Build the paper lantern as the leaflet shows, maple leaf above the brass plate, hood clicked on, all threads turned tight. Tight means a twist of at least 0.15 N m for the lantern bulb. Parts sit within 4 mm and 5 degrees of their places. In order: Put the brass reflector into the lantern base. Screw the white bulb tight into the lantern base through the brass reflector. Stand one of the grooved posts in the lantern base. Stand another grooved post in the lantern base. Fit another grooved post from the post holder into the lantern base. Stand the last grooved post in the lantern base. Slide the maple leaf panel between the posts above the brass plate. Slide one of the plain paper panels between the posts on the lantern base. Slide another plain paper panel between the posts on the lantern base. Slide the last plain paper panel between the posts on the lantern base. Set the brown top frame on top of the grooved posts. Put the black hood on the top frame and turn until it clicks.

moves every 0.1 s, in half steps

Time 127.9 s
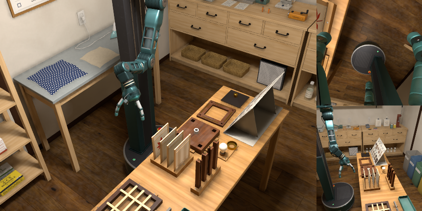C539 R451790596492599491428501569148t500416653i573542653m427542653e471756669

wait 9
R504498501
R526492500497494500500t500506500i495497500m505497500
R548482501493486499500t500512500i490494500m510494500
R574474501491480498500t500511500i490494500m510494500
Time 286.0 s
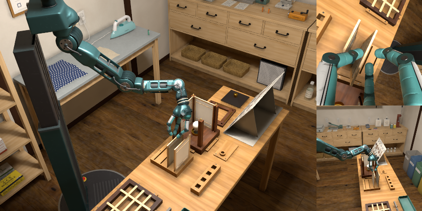C539 R507796555464582455422500563026t500478652i518511652m482511652e449742598

R500526500
R500526500500500500500
R500522500
R500516500
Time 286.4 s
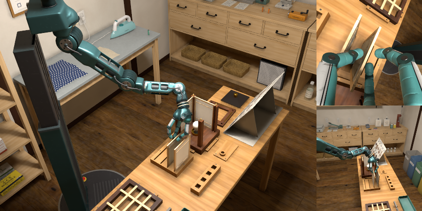C539 R507801555464582456423500564026t500478652i518511652m482511652e450740598

hold
hold
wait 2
Rt500505500i496498500m504498500
hold
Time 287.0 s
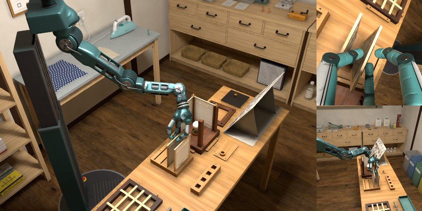C539 R507802555464582456423500563025t500479652i518510652m482510653e450740598

Rt500505500i496498500m504497500
Rt500505500i496498500m505497500
Rt500505500i496498500
Rt500505500i496498500m505497500
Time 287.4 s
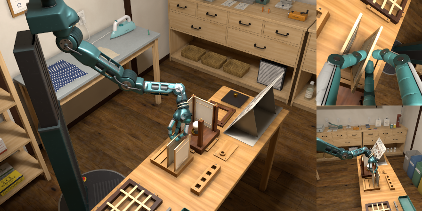C539 R507802555464582456423500563013t500486653i513508653m487507653e450740598

Rt500505500i496497500m505497500
Rt500500499i495497500m505497500
Rt500499499i500500499m506496499
Rt500503499i498499499m503498498
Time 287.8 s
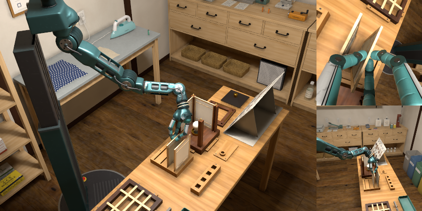C539 R507802555464582456423500563008t500485653i510506653m491505654e450740598

Rt500508497i494496496m507496495
Rt500512495i489493494m511493492
Rt500514494i486492492m515491491
Ri488493493m514492491
R500492500i490494494m512493492
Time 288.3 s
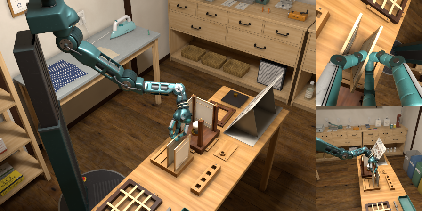C539 R507802555464582456423500563003t500487653i507504651m493504652e450740598

R500474500
R500462500t500514493
R500460500
R500466500
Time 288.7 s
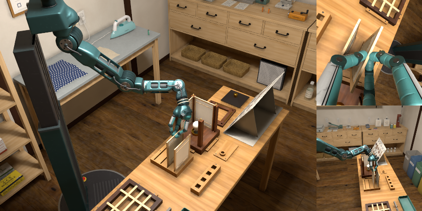C539 R507795555464582456423500563002t500487653i507504651m493504652e449741598

R500478500t500513493i489494493m513493492
R500488500
hold
hold
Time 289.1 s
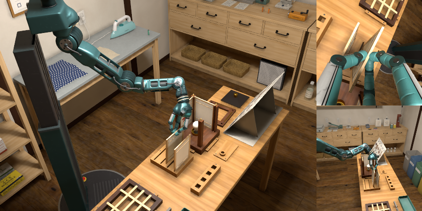C539 R508792555464582456423500563002t500487653i507504651m493504652e449741598

hold
R499496510500514496500
R498490520501530492500
R499486528503542488500
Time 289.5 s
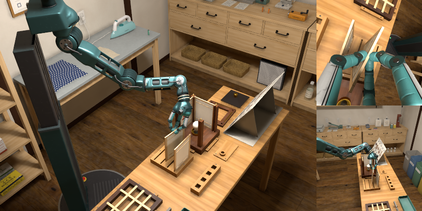C539 R507791558461584462433503574002t500487653i507504651m493504652e451739598

R497484532503552486500
R498482536502560484500
R500482538502564482500
R502482536502566480500
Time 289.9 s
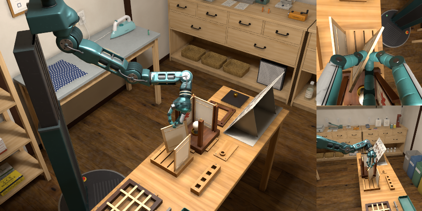C539 R507787567460590481472508596002t500487653i507504651m493504652e459730599

R505482534504566479500
R511482527506564477500
R518484520507562475500
R523488512511562473500
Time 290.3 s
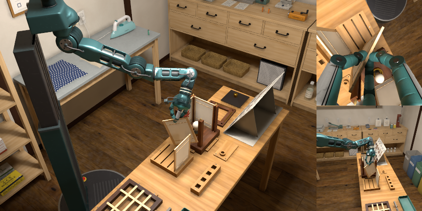C539 R510784573473596502520504598002t500487653i507504651m493504652e464720596

R528488503511562471500
R531490493511562471500
R535494484511560473500
R530498475511562475500
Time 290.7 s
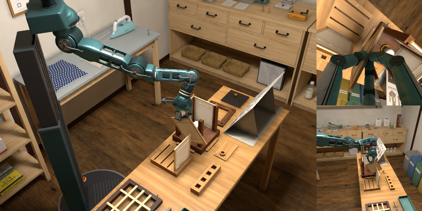C539 R518783571498599517560488579002t500487653i507504651m494504652e465716589

R527498467511562475500
R520500464514562478500
R514502462518562482500
R512500463524562483500
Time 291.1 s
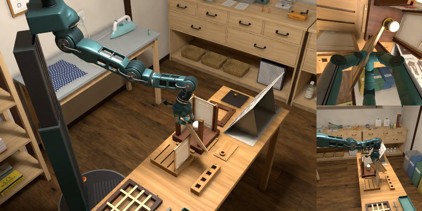C539 R523783564522595523586470541002t500487653i507504651m494504652e463715580

R508500463527562485500
R511496467529562487500
R511494471529560489500
R515486474527560491500
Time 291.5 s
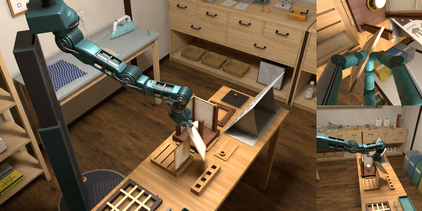C539 R526782557543586527590458492002t500487653i507504651m494504652e459716570

R518482480527562493500
R523474488529562493500
R527470493527562493500
R532460503523562494500
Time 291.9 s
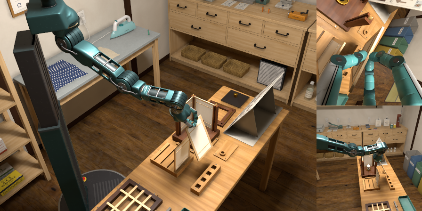C539 R532775554558579520573460444002t500487653i507504651m494504652e455720566

R533450513521564492500
R525440526515562492500
R514432537512562495500
R503422550510564499500
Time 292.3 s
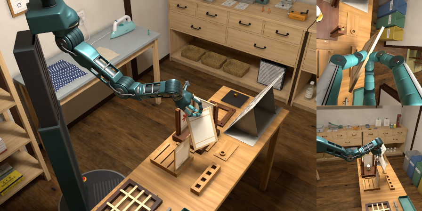C539 R536762559565576499538466414002t500487653i507504651m494504652e450732572

R492416559508566501500
R481422566512566503500
R475432567518566502500
R475444565522566500500
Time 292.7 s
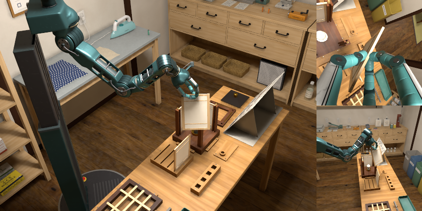C539 R532746573558578476493476403002t500487653i507504651m494504652e449738583

R474456563526564497500
R476470557527560493500
R479482548529556491500
R486494536527546489500
